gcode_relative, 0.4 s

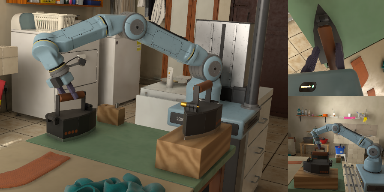R 578 -296 147, -35 36 -86, 22 93 29, 44. Base. Camera 1660 542 467, -87 -45 -22, -47 88 6

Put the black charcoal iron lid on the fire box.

G91 G1 X2.7 Y0.1 Z7.6 A0.0 B0.0 C0.0 S44.3
